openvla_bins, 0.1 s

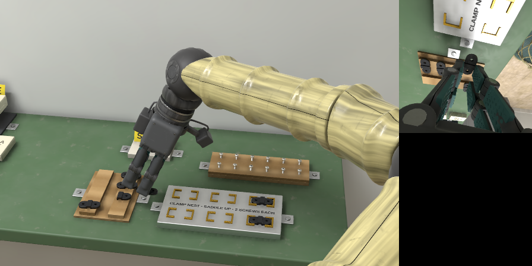R -107 82 1104, -41 77 48, -19 45 -88, 17. Camera 1533, 0 -84 -54

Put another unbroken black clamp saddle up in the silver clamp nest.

149 131 123 125 126 129 26
